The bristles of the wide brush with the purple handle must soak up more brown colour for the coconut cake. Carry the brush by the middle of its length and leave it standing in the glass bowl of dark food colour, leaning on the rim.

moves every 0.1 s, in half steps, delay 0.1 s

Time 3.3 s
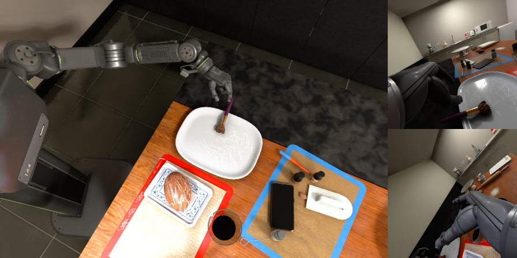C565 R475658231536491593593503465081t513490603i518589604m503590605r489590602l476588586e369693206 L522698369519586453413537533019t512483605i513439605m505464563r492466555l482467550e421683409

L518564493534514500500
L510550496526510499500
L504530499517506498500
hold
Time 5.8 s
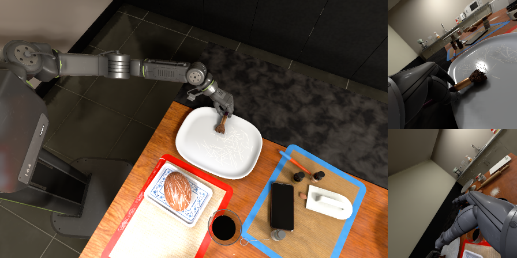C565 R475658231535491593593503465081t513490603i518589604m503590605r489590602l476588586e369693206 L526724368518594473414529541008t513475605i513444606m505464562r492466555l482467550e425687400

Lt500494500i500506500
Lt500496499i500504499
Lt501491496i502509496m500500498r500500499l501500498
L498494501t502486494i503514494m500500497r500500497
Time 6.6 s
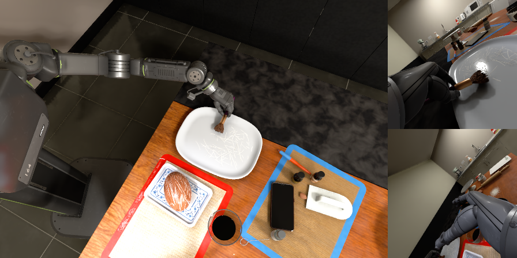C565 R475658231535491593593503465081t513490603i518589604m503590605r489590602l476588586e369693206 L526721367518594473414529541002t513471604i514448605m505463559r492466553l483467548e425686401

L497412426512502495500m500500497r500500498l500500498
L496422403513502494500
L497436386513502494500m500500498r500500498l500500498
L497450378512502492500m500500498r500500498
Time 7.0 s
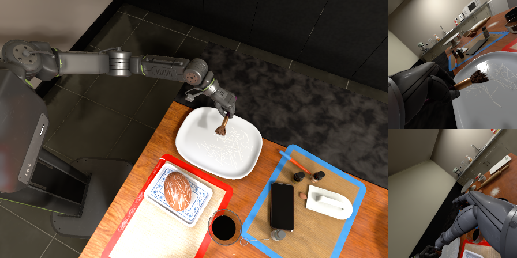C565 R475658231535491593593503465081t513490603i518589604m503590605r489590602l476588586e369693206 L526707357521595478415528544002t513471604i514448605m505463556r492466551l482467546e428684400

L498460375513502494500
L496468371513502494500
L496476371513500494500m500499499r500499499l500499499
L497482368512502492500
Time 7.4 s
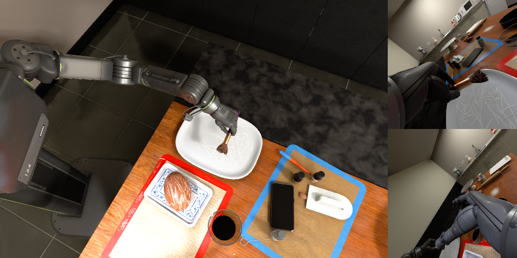C565 R475658231535491593593503465081t513490603i518589604m503590605r489590602l476588586e369693206 L525700336524596486416528547002t513471604i514448605m505463554r492466549l482467544e434683390

L495488369513502491500
L495492369513502491500
L495494369515502493500r499499499l500499499
L495500369513502494500
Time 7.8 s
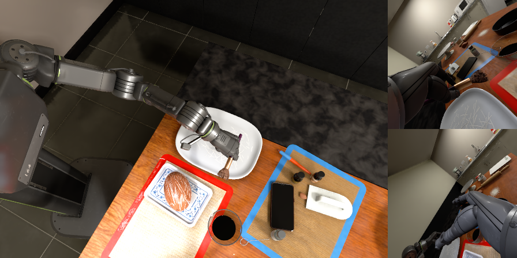C565 R475658231536491593593503465081t513490603i518589604m503590605r489590602l476588586e369693206 L525698313528596493418528550003t513471604i514448605m505462553r492466548l482466544e439682375

L495504369513502494500
L493510373512502492500e516460399
L493516382512502492500e515448410
L491520402510500494500e514444424
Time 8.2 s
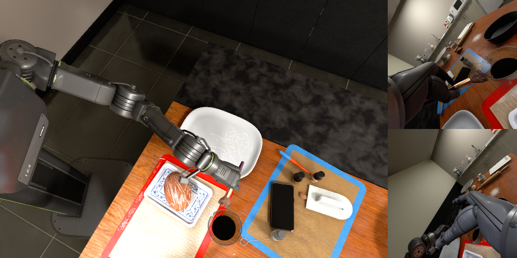C565 R475658231536491593593503465081t513490603i518589604m503590605r489590602l476588586e369693206 L525699290531595501419526553003t513471604i514448605m505462553r491465547l482465543e442678356

L492524430507500496500e510454441
L493520458e504470462
L494512481502500499500e501484480
hold
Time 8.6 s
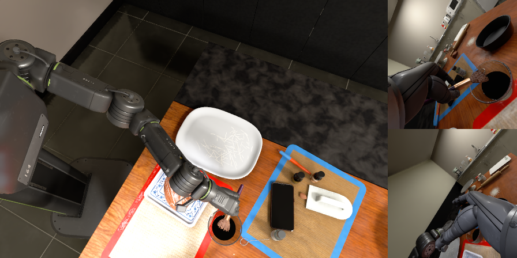C565 R475658231536491593593503465081t513490603i518589604m503590605r489590602l476588586e369693206 L524703276534594506420525555003t513471604i514448605m505462553r491465547l482465543e443670345

L497500500
hold
hold
L496514498
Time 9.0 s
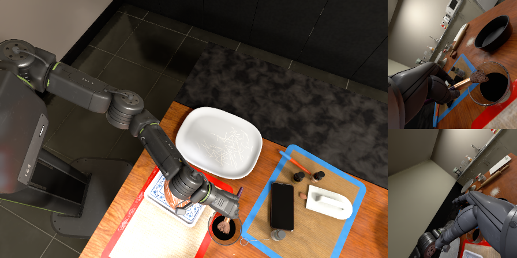C565 R475658231535491593593503465081t513490603i518589604m503590605r489590602l476588586e369693206 L524704275534594506420526555003t513471604i514448605m505462553r491465547l482465543e443669345

L493528492499498498500e498498489
L492546488e496498483
L494552490497496497500e496496483
L495550494e494500481
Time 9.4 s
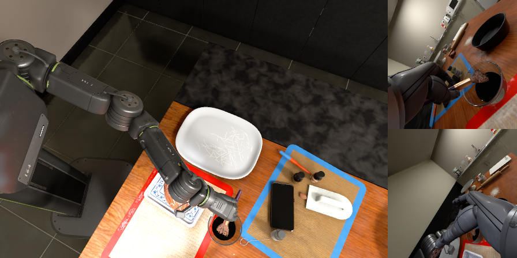C565 R475658231536491593593503465081t513490603i518589604m503590605r489590602l476588586e369693206 L523709273535594506420526554003t513471604i514448605m505462553r491465547l482465543e443669343

L495540497e494498484
L496528498e495498485
L496518501e498498489
L497510503t503486495r500499500e498498491
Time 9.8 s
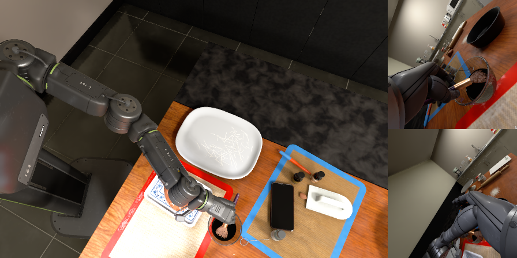C565 R475658231535491593593503465081t513490603i518589604m503590605r489590602l476588586e369693206 L523716272536593506420527553003t513471604i514448605m505462553r491465547l482465543e442669341

L497504503e499498493
hold
hold
hold
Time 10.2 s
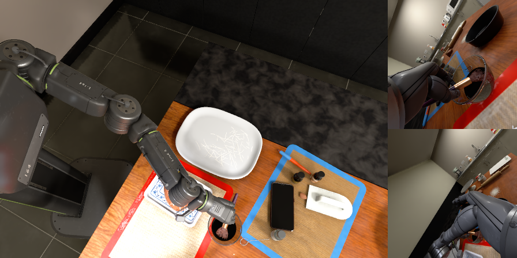C565 R475658231535491593593503465081t513490603i518589604m503590605r489590602l476588586e369693206 L522717272535593506419527553003t514471604i513448605m505462553r491464547l482465543e442669340

hold
hold
hold
hold
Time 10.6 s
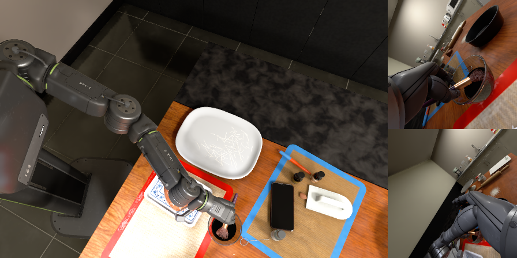C565 R475658231535491593593503465081t513490603i518589604m503590605r489590602l476588586e369693206 L522717272535593506420527553003t514471604i513448605m505462553r491464547l482465543e442669340

Lt501493498i501507498
L497496503t499500500i500501500
Lt500501500i500499500
Lt500501500i500498500
Lt500502500i500498500
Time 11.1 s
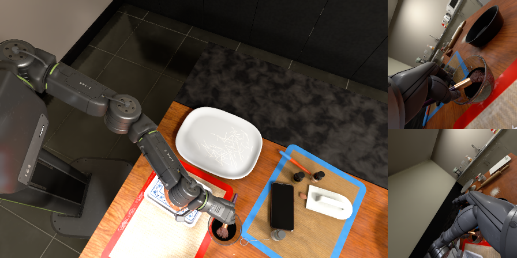C565 R475658231535491593593503465081t513490603i518589604m503590605r489590602l476588586e369693206 L522717272535593506420527553006t513473605i513446605m505462553r491464547l482465543e442669341

Li500498500
hold
Lt500503500m500501504r500501503l500500501
Lm500500505l501502505
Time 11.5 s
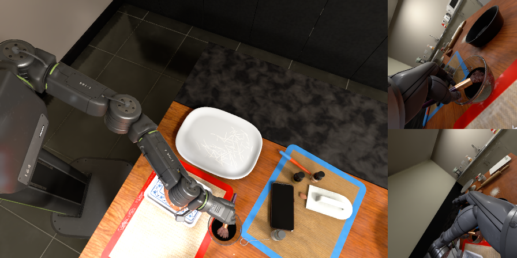C565 R475658231535491593593503465081t513490603i518589604m503590605r489590602l476588586e369693206 L522717272535593506420527553008t513474605i513444605m505462553r491464547l482465543e442669341

Li499500500m500500505r500502506l500501503
Lt499501500m500500505l501502503e503492497
Lr500500503l501501502
L500498503m500501503r500500502l501501502
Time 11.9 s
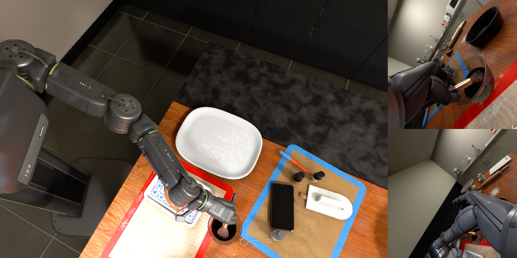C565 R475658231535491593593503465081t513490603i518589604m503590605r489590602l476588586e369693206 L522717272535593506420527553010t513477605i513444605m505463560r491466553l482467547e442669341

Lm500500502r500500502e503488495
L497488503t500501500l500500501
L491472502l500500501e513480512
L484450500e518474524
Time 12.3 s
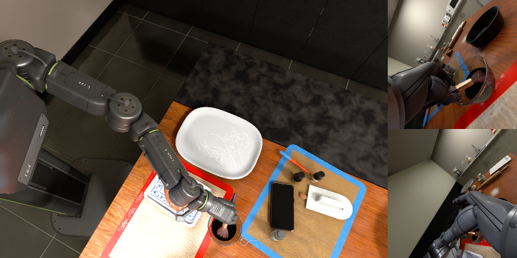C565 R475658231535491593593503465081t513490603i518589604m503590605r489590602l476588586e369693206 L523716272536593506420527553011t513477605i512444605m506463562r492466555l482468549e443667341

L482424500l500500501
L483406499t500505500i500495500e524454527
L486396499t500511500i500489500e522442523
L489406499t500511500i500489500e519440516
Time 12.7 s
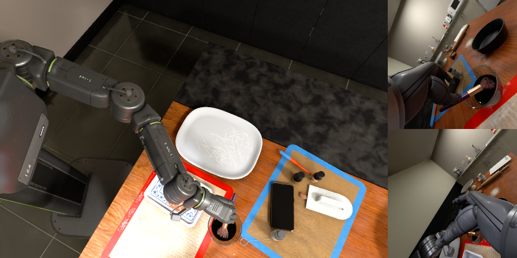C565 R475658231535491593594503465081t513490603i518589604m503590605r489590602l476588586e369693206 L520704271536593506420528553015t512480605i513441605m505463562r492466555l482468550e447662346

L493426501e512456508
L494452502
hold
hold
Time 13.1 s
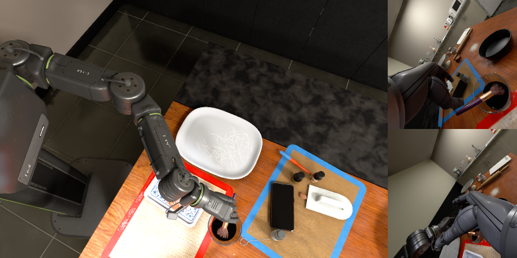C565 R475658231535491593593503465081t513490603i518589604m503590605r489590602l476588586e369693206 L519692271535593506420527553028t512489605i512432605m505463562r492466555l482468550e450653349

hold
hold
hold
hold
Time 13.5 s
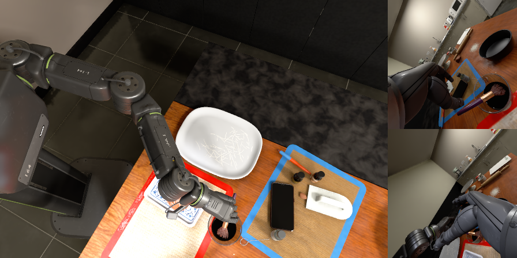C565 R475658231535491593593503465081t513490603i518589604m503590605r489590602l476588586e369693206 L519692271535593506420527553029t512489605i512432605m505463562r492466555l482468550e450653349

hold
hold
hold
hold
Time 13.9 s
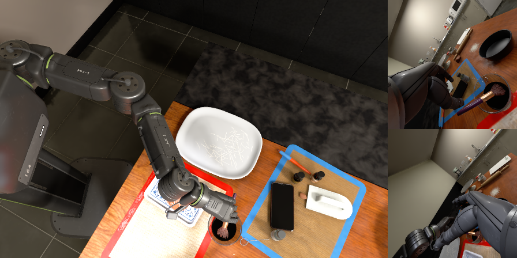C565 R475658231535491593593503465081t513490603i518589604m503590605r489590602l476588586e369693206 L519692271535593506420527553029t512489605i512432605m505463562r492466555l482468550e450653349

done
